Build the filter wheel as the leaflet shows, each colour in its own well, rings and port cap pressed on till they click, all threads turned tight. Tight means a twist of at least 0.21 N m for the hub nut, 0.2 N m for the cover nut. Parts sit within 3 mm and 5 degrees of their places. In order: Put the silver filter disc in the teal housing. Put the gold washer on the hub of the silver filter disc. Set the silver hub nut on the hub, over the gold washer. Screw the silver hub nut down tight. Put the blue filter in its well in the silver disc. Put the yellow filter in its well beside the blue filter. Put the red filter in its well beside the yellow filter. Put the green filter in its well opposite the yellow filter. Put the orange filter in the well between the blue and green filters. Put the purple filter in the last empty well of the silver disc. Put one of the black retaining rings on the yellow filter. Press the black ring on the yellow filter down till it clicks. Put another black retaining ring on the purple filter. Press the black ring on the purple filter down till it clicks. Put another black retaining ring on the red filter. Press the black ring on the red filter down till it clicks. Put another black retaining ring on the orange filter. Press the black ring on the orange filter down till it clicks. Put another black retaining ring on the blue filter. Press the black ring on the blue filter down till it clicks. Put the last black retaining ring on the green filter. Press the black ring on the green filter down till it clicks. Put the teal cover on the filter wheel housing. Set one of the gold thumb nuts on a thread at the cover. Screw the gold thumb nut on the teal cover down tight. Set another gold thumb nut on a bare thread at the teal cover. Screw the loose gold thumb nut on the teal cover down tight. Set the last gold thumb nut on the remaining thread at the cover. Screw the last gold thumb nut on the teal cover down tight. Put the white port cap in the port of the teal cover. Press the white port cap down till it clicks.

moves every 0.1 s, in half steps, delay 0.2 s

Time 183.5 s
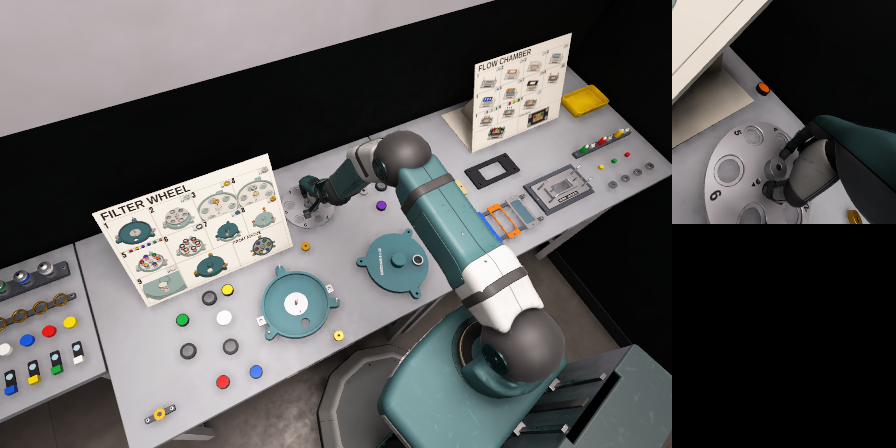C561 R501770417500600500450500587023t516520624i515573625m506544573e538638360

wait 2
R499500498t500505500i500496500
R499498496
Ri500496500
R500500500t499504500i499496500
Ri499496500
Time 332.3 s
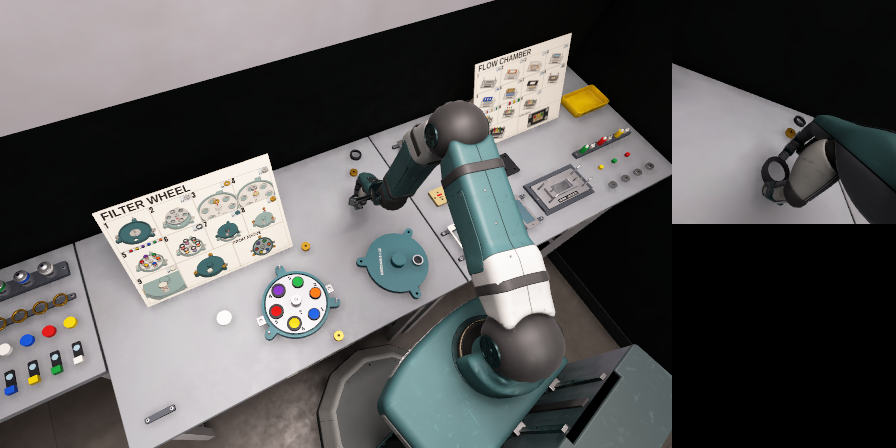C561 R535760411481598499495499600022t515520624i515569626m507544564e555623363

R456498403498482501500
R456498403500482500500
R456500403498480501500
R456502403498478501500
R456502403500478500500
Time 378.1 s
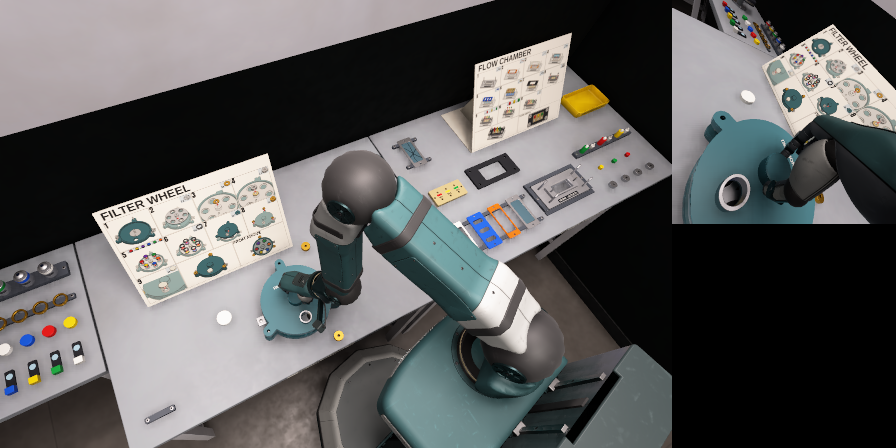C561 R494755337503600503413501549022t515521624i515572625m507545563e515614328

R500512500
R502514499
R502514499
R500512500
R500510500
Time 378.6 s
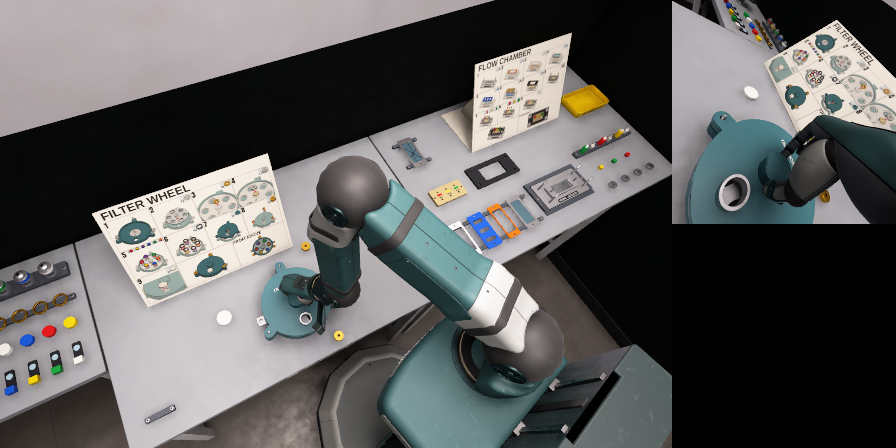C561 R494759337503600503413501549022t515521624i515572625m507545563e513618329

R500506500
hold
R500500500
hold
hold
R500500500t501515497i502485497
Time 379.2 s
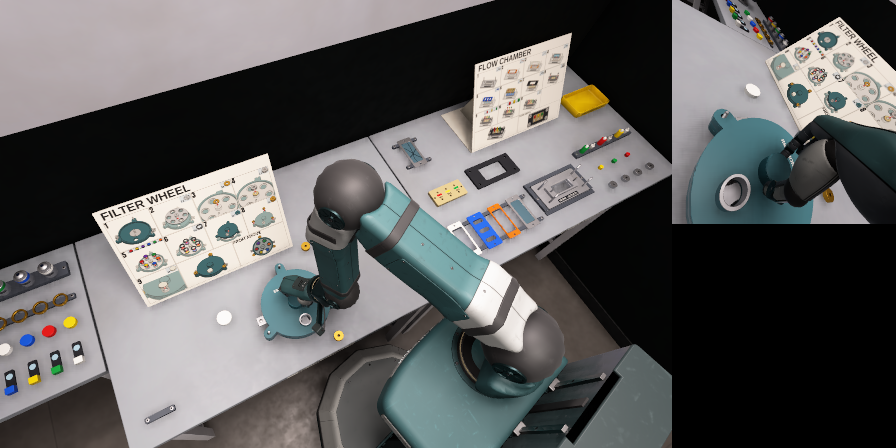C561 R494761337503600503413501549024t515520624i515573625m507545563e512620329

Rt500505499i501495499
Rt500499500i500501500
Rt500497500i500503500
Rt500495500i500505500
Rt500494500i500506500m500499505
Rt500496500m500498507
Ri500502500m500499509
hold
Rm500501505
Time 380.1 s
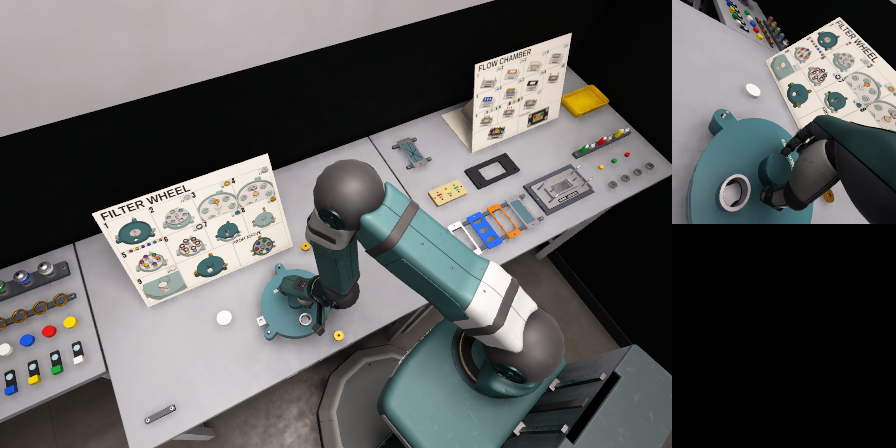C561 R494761337503600503413501549032t515514624i515579625m507543570e512620329

R503498501t500501500
hold
R500500500
R499498498
R500486500
R499472504500502500500t500505500i500495500
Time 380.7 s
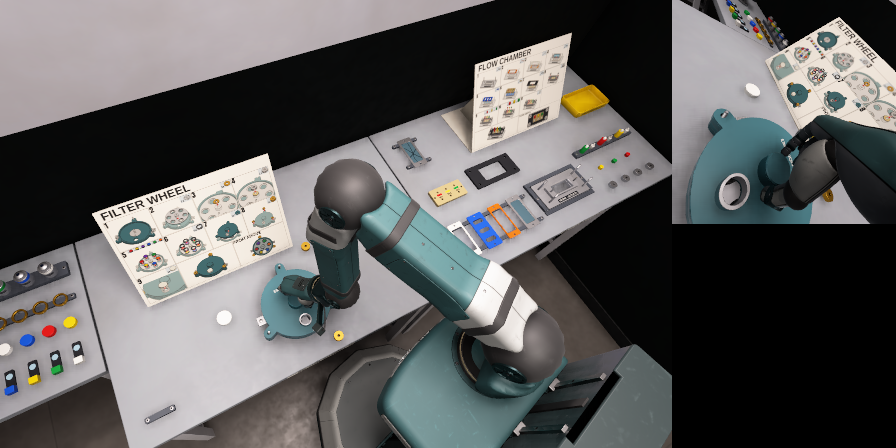C561 R494761337503600503413501549032t515514624i515579625m507544574e512620329

R504466522498508501500
R507470544498514501500t500501500i500498500
R509484567497524503500t501505499i501495499
R512498585496530506500t500502500i500498500
R513508593494532506500t501506499i501493499m500500499
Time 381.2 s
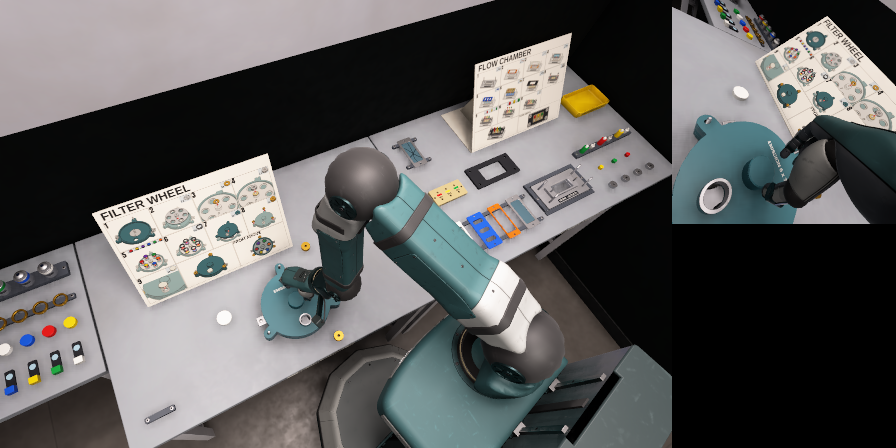C561 R495754346502600501419501559026t515518624i515575625m507544574e518613332

R515514595494534506500t500499500i500501500m499500500
R518520596494532506500t500499500
R517524594496530508500m500500501
R514530580498524507500
R512530564499518504500
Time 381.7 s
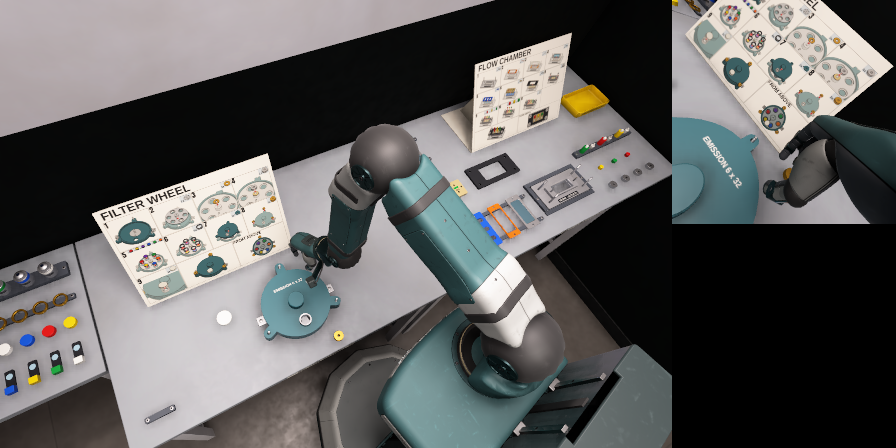C561 R498758370495600495441501581023t515520624i515573625m506544574e527618345

R511528541499510503500
R506524521500504500500
R503514509
hold
hold
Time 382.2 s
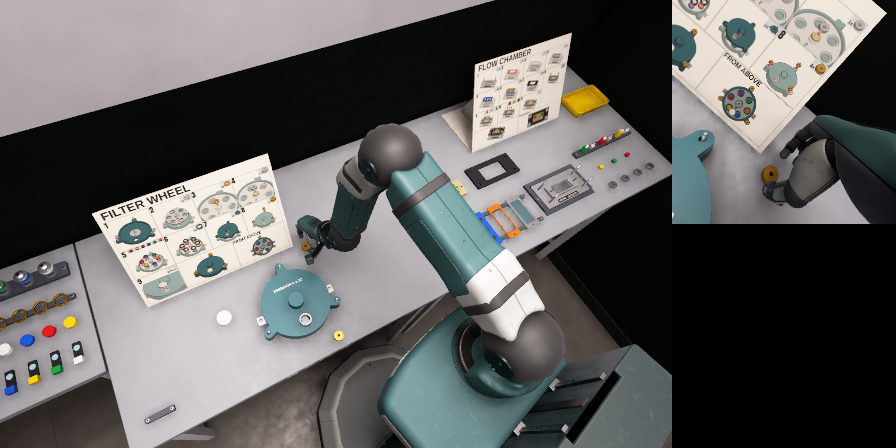C561 R500765380493600495448501585024t515520624i515574625m507544574e529625351

hold
R501508502
R499518503
R499524503
R498524501501502502500t500504500i500497500
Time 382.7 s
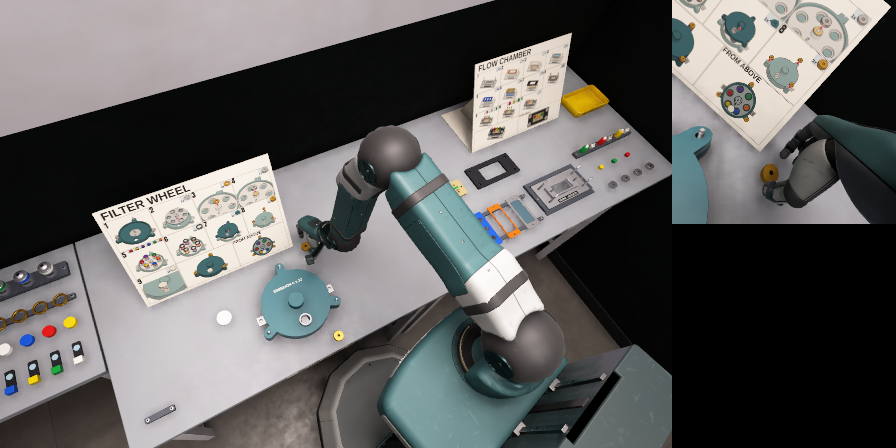C561 R500767380493600495448500585024t515520624i515574625m507544574e529627351

R500520500
R500514500500500500500t500504500i500497500
Rt500504500i500497500
R500502500i500497500
Rt500503500i500497500
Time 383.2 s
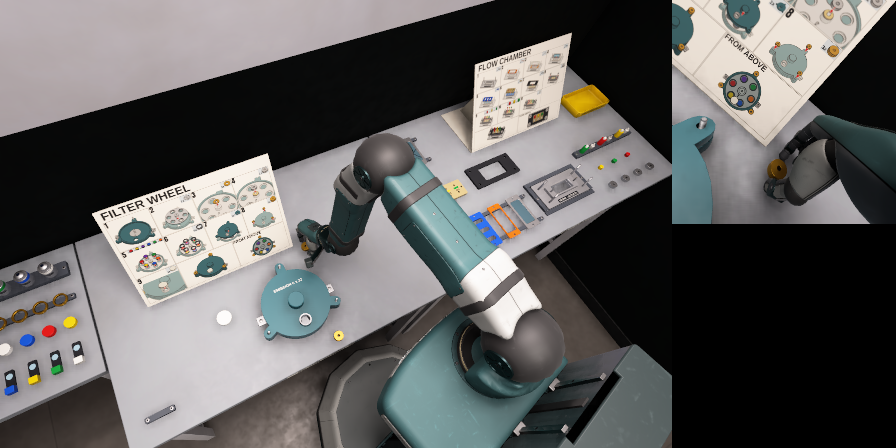C561 R500771381492600495449500586018t515524624i515571625m507544574e528632352

Rt500503500i500497500
Ri500497500
Rt500503500i500497500
Rt500503500i500502500
Ri500498500m500500499
Rt500507498i501493498m500500497
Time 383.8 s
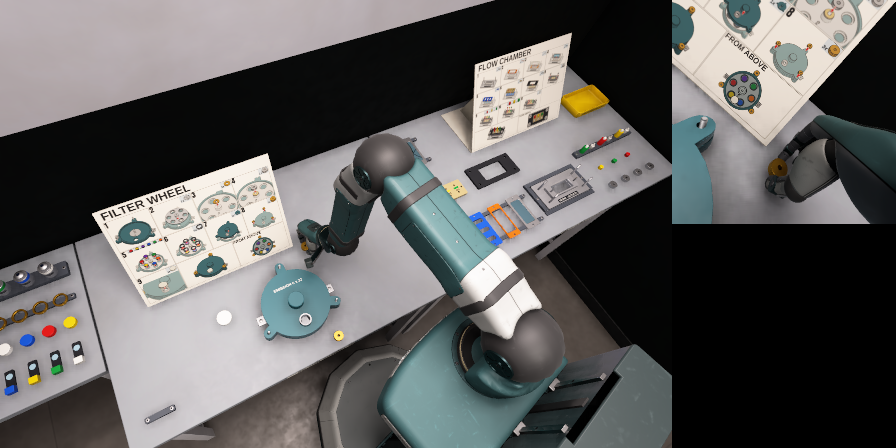C561 R500771381492600495449500586012t516528624i516568625m507544574e528632352

Rt500511497i501487497
Ri501489497m500500497
Rt501511497i501489497m500500497
Rt501512497m500500497
Rm500500497
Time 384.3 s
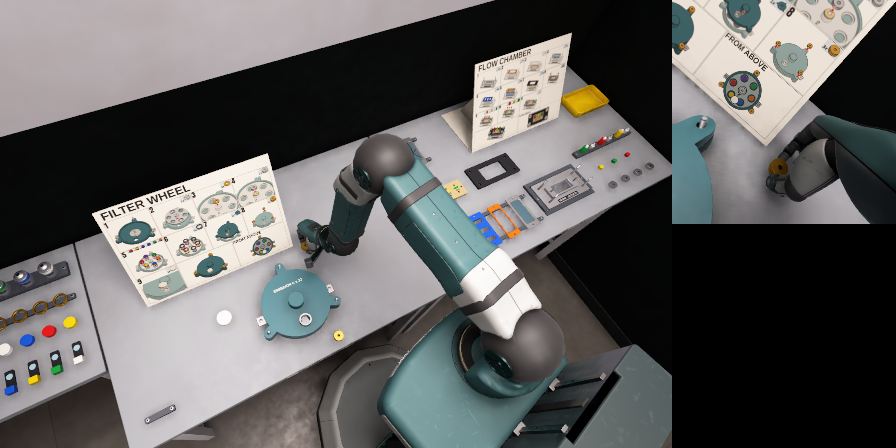C561 R499772381492600495449500586010t515530624i515565625m507544571e528632352

R500498500m500500497
R502486499
R502476493i502489497m500500497
R501470478500496500500
R498466460500494500500m500500497
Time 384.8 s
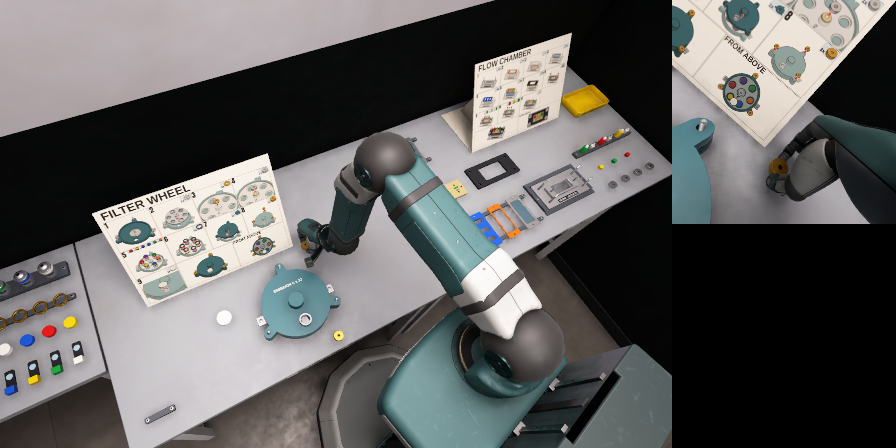C561 R500769380492600495448500586010t516530624i515566625m507544566e529629351

R492464441500490500500
R479462431500486500500
R459466438500482500500m500501499
R442472451500482500500
R439482467497484499500
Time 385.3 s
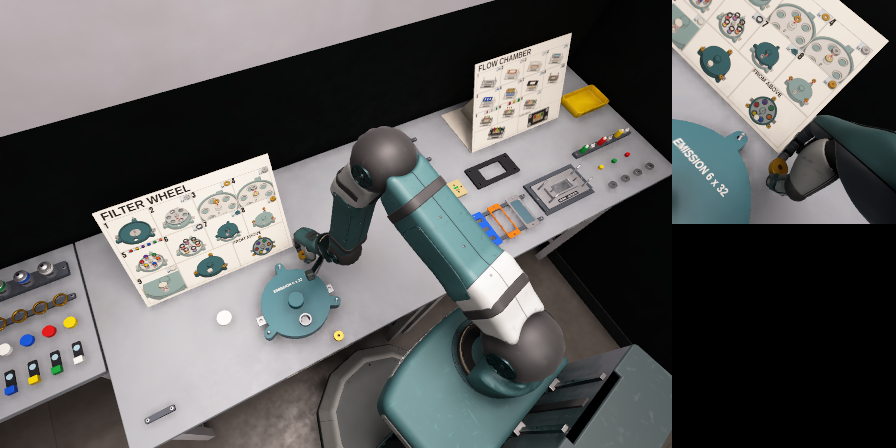C561 R494758364493600495438499578010t516530624i516566625m507544563e524619343

R444488480497488499500
R456496490500492500500
R473500497501496502500
R487502498
R493502498
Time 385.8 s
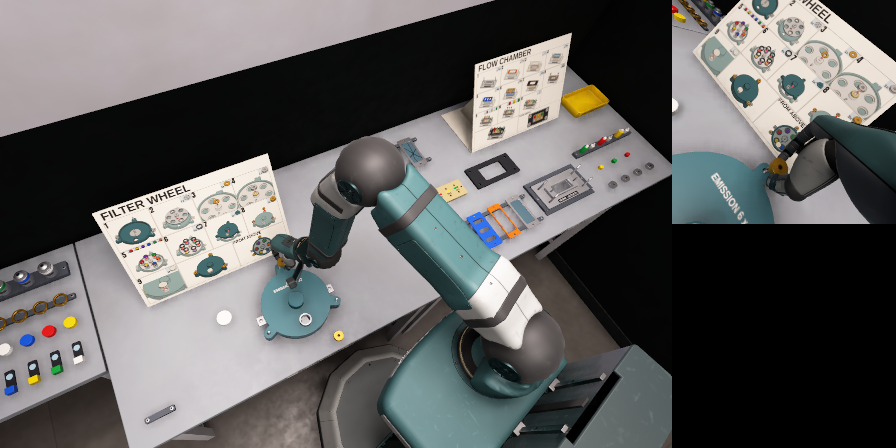C561 R482757361493600494432500573010t516530624i516566625m507545563e519617337

R497500499
hold
hold
hold
R502508499
R503516497
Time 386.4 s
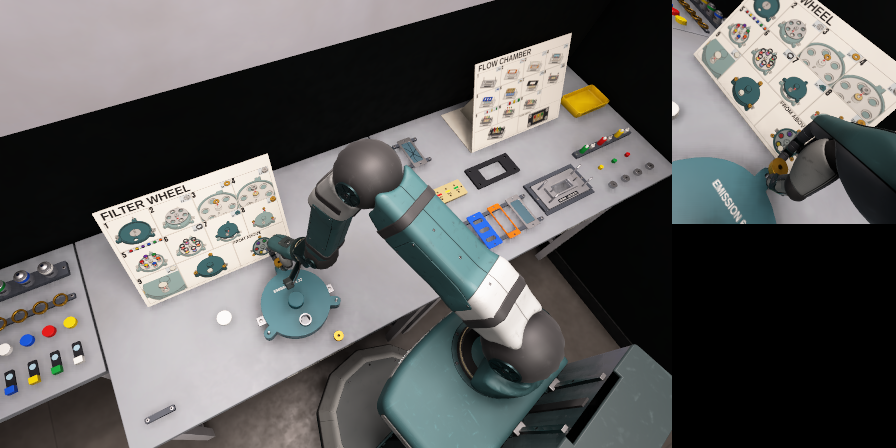C561 R482757361493600494432500573010t516530624i516566625m507545563e519618337

R503518497
R502518499t501509498i501492498
R500514500t500503499i500497499
R502512499t500499500i500501500
Rt500496500i500502500
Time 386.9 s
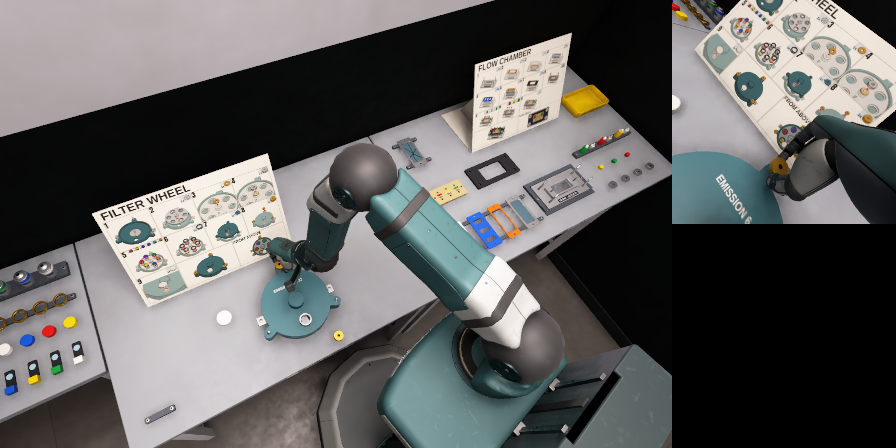C561 R482761360493600494432500573010t516531624i515567625m507545563e518622338

Rt500494500i501504500
Rt500491500i500505500m500499505
Ri500506500m500498507
Rt500496500i500502500m500498508
Rm499500506
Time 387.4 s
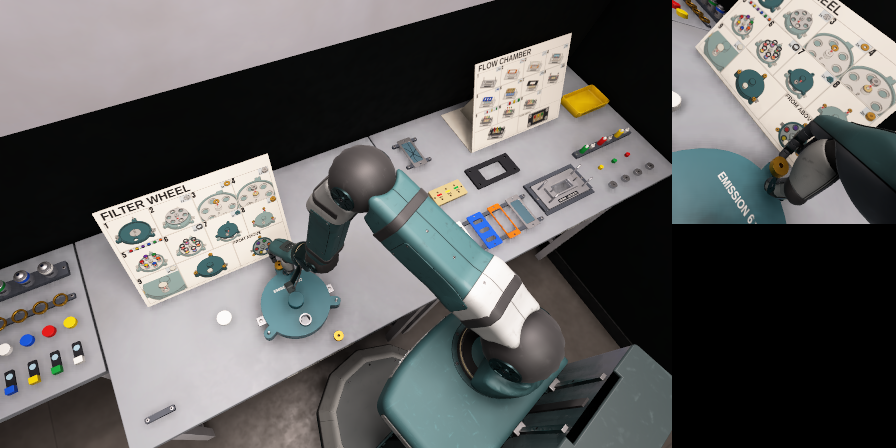C561 R482762360493600494432500573022t516522624i516574625m507543568e518623338

R500500500500498500500i500498500m499501504
R500500500503492497500m500501503
R497500499506486494500
R497500499507482491500m500500501
R501500497508484493500
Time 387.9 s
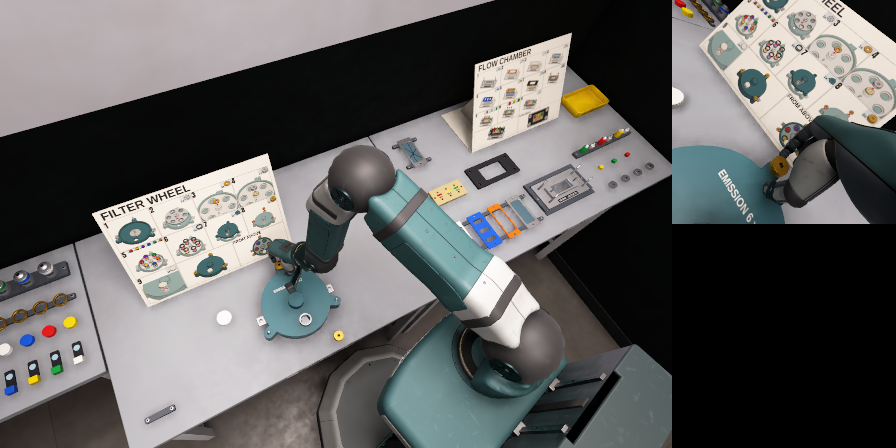C561 R482762360496600496428500569022t515521624i516573625m506544574e517622338

R509500497505490496500
R519500495502498499500
R525500504500504500500
R531500508500506500500
R537500495
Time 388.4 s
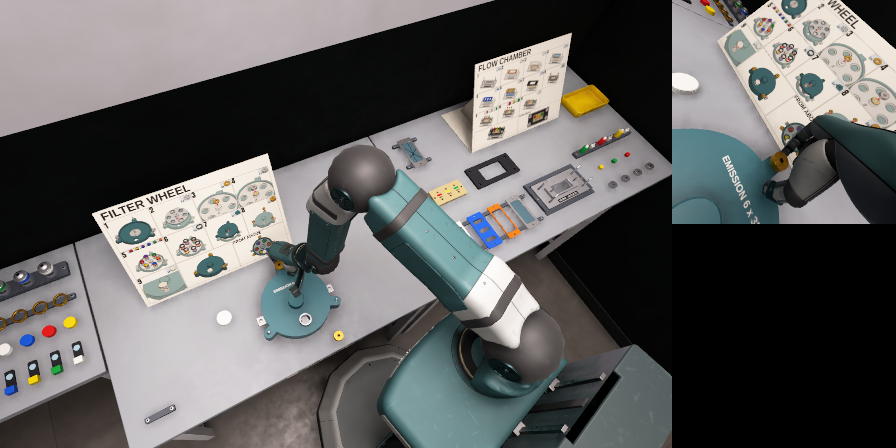C561 R486762361500600500424500565024t515521624i515576625m506544574e518622338

R537500478i500495500
R517500466499496498500i500495500
R495502462499492498500
R474502465500490500500i501496500
R465502474500490500500i501499500
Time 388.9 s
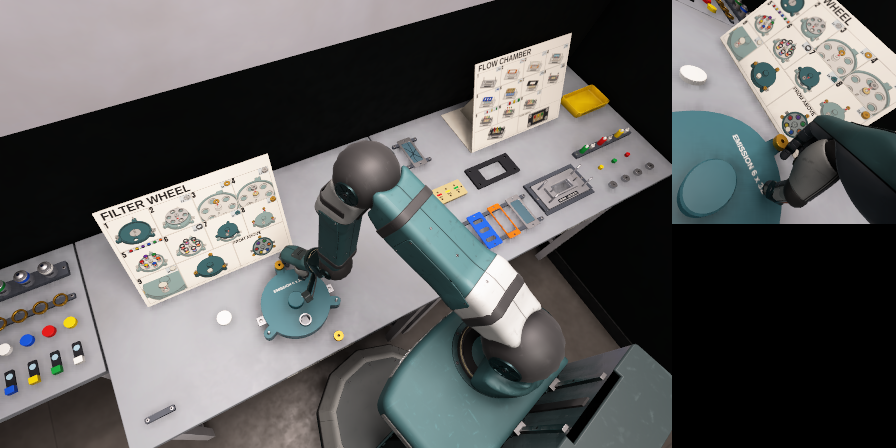C561 R491762354500600500422500563021t515521624i515570625m506543574e518621338

R459502498i501502500
R464500519i500503500
R486498531500504500500
R510500533500508500500i499504500
R525500534500510500500
